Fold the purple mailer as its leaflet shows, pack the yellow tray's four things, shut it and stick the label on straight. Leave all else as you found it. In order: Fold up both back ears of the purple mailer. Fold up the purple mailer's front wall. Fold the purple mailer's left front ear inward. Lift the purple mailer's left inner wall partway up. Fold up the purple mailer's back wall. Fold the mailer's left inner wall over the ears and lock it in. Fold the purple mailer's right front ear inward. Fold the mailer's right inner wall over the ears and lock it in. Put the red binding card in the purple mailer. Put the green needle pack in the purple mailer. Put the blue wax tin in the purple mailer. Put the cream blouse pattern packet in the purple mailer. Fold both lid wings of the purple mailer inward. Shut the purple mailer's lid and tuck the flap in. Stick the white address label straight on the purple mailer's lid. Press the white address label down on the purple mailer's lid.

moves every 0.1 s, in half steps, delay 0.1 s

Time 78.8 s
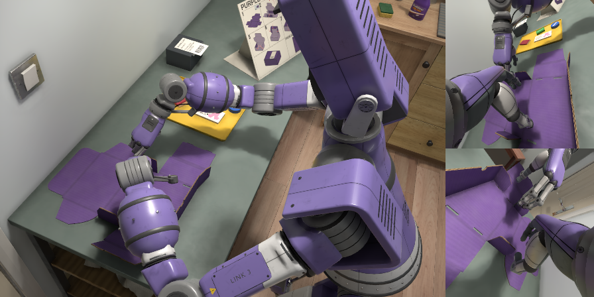C548 R454732447469594513461500408018t517523606i517568608m507544574r490540566e547699476 L463729409500600500520500402083t515502625i523405625m506403625r490460566e498695320

Rt500502500i500499500m500500501r500501500 L500604500
Rt500504500i500497500m500500499 L500580500
Rt500501501i499503501m500500501r500500501 L500546500
L499524498
L501526497
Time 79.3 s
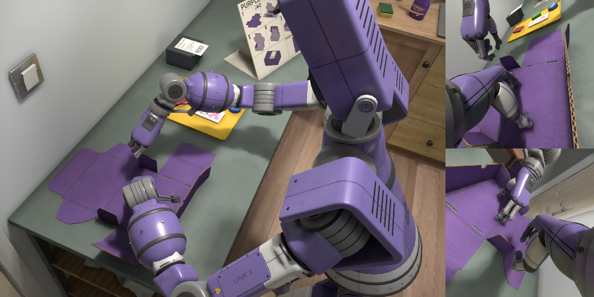C548 R454732446468594513460500408014t517526606i517567607m507543574r490541566e547699476 L463747410500600500521500402083t515502625i523404625m506405624r490460566e502700321

L502526495m500499501
L502526495
Lt500498500m500497502
hold
Lt500497500m500496502
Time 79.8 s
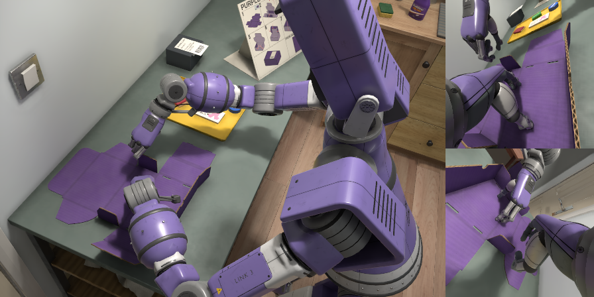C548 R455732446469594513460500408015t517526607i517568608m507543574r490541566e547699476 L463748410499600501521501402084t515504624i523405625m506406624r490460566e502700321

hold
Lt500496501m500495502
R494502502
hold
Lt500496501m500494502
hold
Lt500495501m500493502
R497514497t500501500
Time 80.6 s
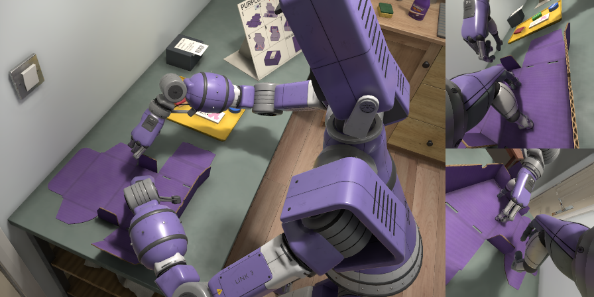C548 R454732446468594513460500408015t517526607i517568608m507543574r490541566e546699476 L463747410499600501521502402083t515503624i523405625m507406625r490460566e502700321

R497544492t501505499i501496499m500500499r500500499 L502528495
R497560492500502500500t500502500i500498500m499500500r500499500 Lm499493501
R497546497t501504500i501495500 Lm499492501
R496524501t500502500r500500501 Lt500495500
R498510501
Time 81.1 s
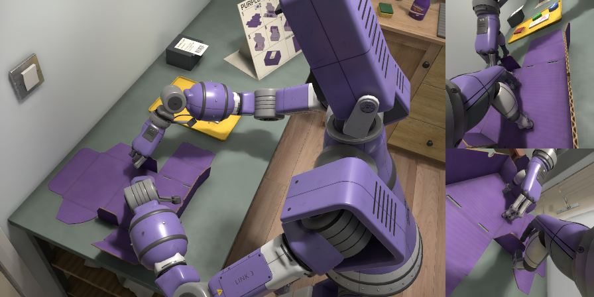C548 R454742445468594514460500409009t518530607i518564608m506543574r490540566e548703473 L463747410499600501521502402083t515503624i523405625m506405625r490460566e502700321

Rt500504498i500495498m501500499r500501499 Lm500491501
Rt501510495i501489495m501500497r500500497
Rt500499500i500499500m500500501r500499500 Lt500495501
Ri500498502r500500501 Lm499491501
R496502501t500495502i500499503m500500502
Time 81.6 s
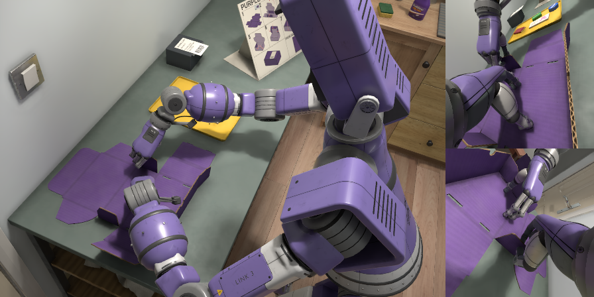C548 R454742445468594514460500408004t518533605i518559607m506543574r490540566e548703473 L463747410499600501521502402083t515503624i523405625m506405625r490460566e502700321

hold
Ri500495500 Lt500495501
Ri500495500 Lm499490501
Rt500502499i500499499
Rt501510497i502494496m500500498r500500498
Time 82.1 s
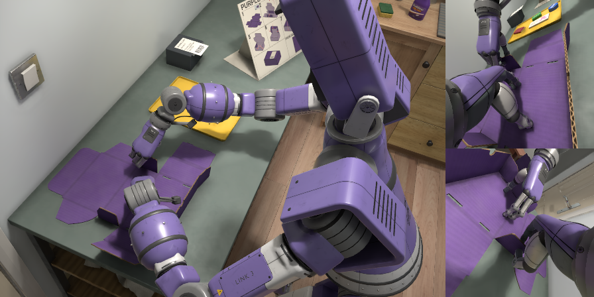C548 R454742445468594514460500409003t518530606i519553608m507543574r490540566e548703473 L463747410499600501521501402083t515502624i523405625m506405625r490460566e502700321

Rt500504500i500498500m499500500r500499500 Lt500495501
Rt500504501m500500501
Rt500503498i500498499m500500499r500500499
Rt501510494i502491493m500500497r500500497
Rt502515490i503487489 Lm500489501
Rm500500497r500500497
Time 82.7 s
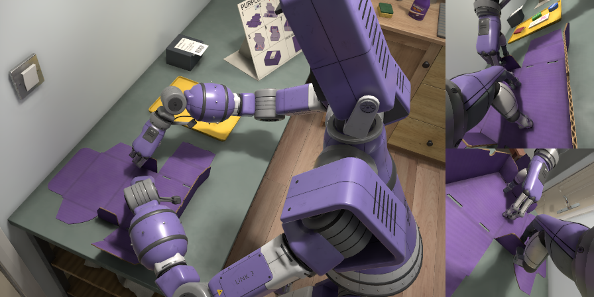C548 R454742445468594514460500409000t518536605i520551607m506544573r490540564e548703473 L463747410499600501521501402083t515502625i523405625m506405625r490460566e502700321

Rt502516491i503485490m500500497r500500497
Rm500500497 Lm499489500
Ri503485489m500500497r500501497
Rt502517490m500500497
hold
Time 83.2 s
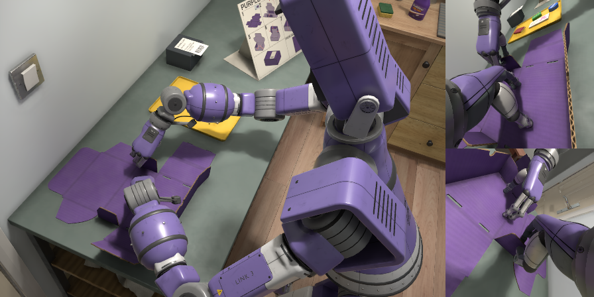C548 R454742445468594513460499408000t518536606i520550607m506544568r490540559e548703473 L463747410499600501521501402083t515501625i523405625m506402625r490460566e502700321

R503498501i503485488m500500497r500501498 Lm500493500
R511488496 Lt501497500
R520480491 Lm500496501
R527480488t502516490m500501498r500501499 Lm499497501
R531482485 Lm499498502
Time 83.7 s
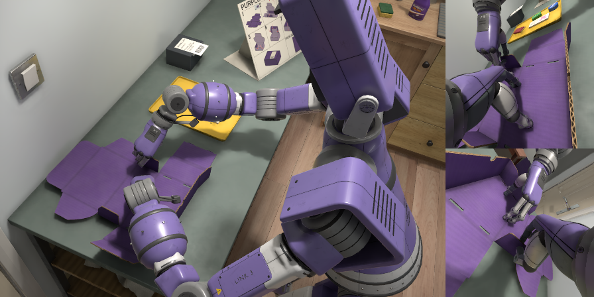C548 R457739444468594514460500409000t518537606i520550608m506544564r490542557e551703475 L463747410499600501520502402085t515502624i523405625m507400624r490460566e502700321

R532488484 Lm498498502
R534492483 Lm497499502
R535498481 Lm496499502
R534506483 Lt502496501m496500502
R532512484
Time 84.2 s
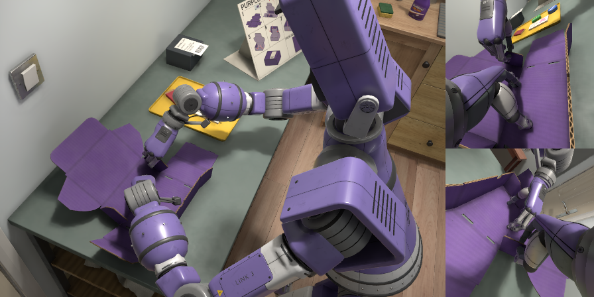C548 R465736441468594514459499409000t517537606i520551608m506545563r490543556e556705477 L464747410498600503520503402085t514503624i523405625m508401624r490460566e503701320

R531520485 Lm495500502
R529526485t503516491i504484487r500501499 Lt504496501m495498502
R525532487 Lt505496501m494497502
R524540489 Lt506496501
R518538491 L497516492
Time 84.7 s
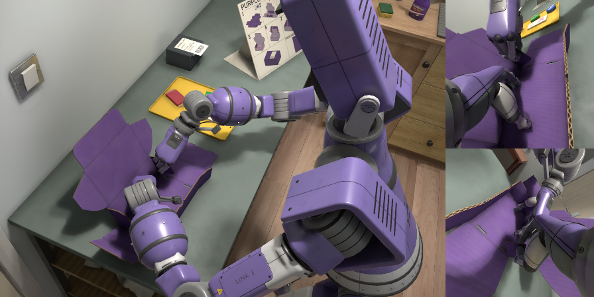C548 R472739437468594514459499409000t517536606i519550607m506545563r490543556e562708478 L464747410499600502519502402082t512502624i523405625m508405626r490460566e502700321

R511530496 L501492491t507498501m494497501
L503460490e487480488
R501510502 L510418492t500502500m497500500
L517400487t497497499i500506500m503500498
L517394477t496492499i500512500m504506498
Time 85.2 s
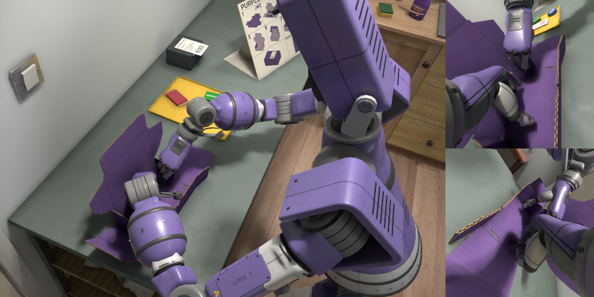C548 R475743436468594514460500409000t517536606i519550607m506545562r490544555e565709478 L466736408500600500520500402082t518500625i523405625m502402627r490460566e499695317

L508408459499506498500t498491499i500511500m504509498
L493426434504514499500t499496500i500506500m502511500
L481454413508522497500i500501500m501502500
L469476398508528499500t500492500i500505500m500503500
L462492397510532498500t500499500i500501500
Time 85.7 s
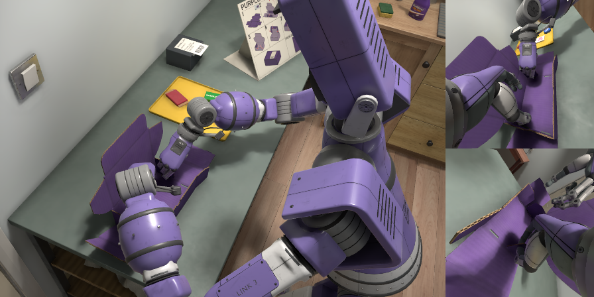C548 R475743436468594514460499408000t516536606i519550607m506545562r490544555e565709478 L466717395500600502512502401063t515492624i523416625m506412625r490460566e499687306

L460498396509534497500t500499500m500505500
L458500396509534497500m500505500
L460502397510534498500
L460504397508532499500
L458510398508530499500
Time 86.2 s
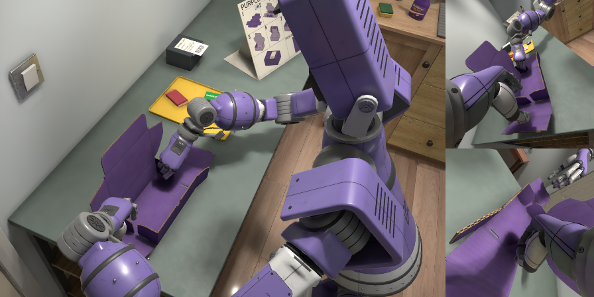C548 R475743436468594514460499408000t516536606i519550607m506545562r490544555e565709478 L455715364504599513479513403057t515489625i523417625m506417625r490460566e503681295

L462526408506526500500
L465552417503516501500
L476558441500508500500
L488534473
L495512493
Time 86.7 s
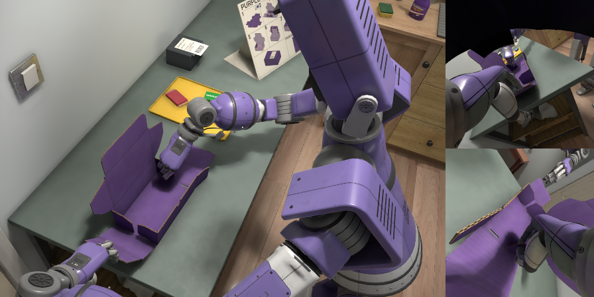C548 R475743436468594514460499408000t516536606i519550607m506545562r490544555e565709478 L446724343507598517464519409057t515489625i523417625m506417625r490460566e501681298

hold
hold
hold
hold
L501500502
